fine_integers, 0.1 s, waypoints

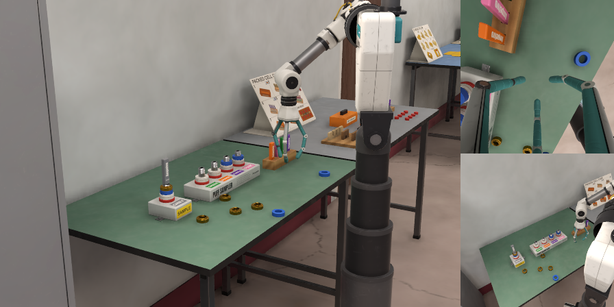R 270 -468 84, 0 0 -100, -79 62 0, 60, tips 0 -36 199, 32 18 199, -32 19 199. Base. Camera 181 1844 795, 13 -95 -29, -99 -13 -2
27006,-46770,8395,-13767,28230,-49,6049,0,-3644,19924,3180,1825,19923,-3182,1857,19931,0,0,0

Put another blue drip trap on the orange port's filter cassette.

23287,-47892,7026,-13822,28200,-32,6058,0,-3579,19906,3164,1818,19919,-3119,1841,19935,5,-7,1
